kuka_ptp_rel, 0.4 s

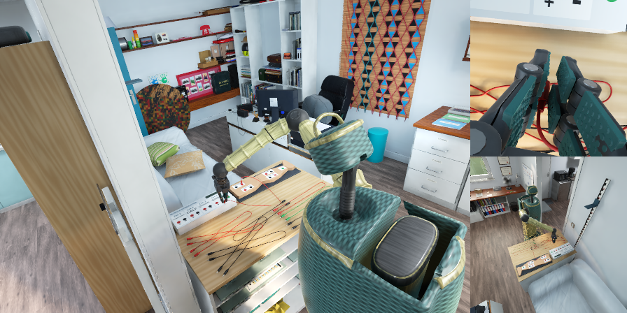R joints 121 19 48 96 105 58 85, 822 -43 989, 23 -7 -97, -34 -94 -1, 11. Torso joints 649. Base. Camera -257 654 1954, 69 -54 -48, -66 -74 -13

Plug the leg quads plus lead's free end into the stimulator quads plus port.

PTP_REL {A1 -5.16, A2 -4.00, A3 3.62, A4 -13.47, A5 12.06, A6 7.11, A7 2.50}
GRIP(0.1)
